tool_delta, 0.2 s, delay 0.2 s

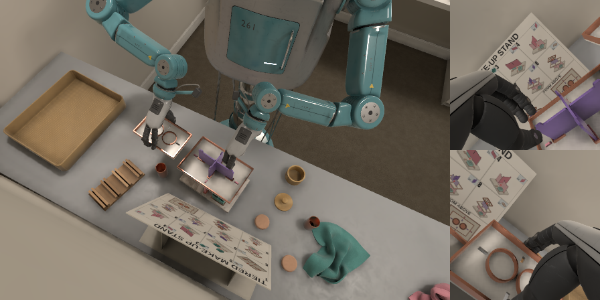R -157 778 440, 1 100 -1, -55 0 -84, 96, tips 15 -9 124, 24 104 125, 6 102 126. L 70 766 350, -2 100 -5, 51 5 86, 21, tips 15 -29 125, 24 -65 125, 7 -64 125. Base. Camera 1009, 5 90 44, 100 -6 0

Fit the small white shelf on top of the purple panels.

R595485469499503502486t500522503i499492502m500490501 L431555548497499488500t500500500i500500500m500499500 B500500500
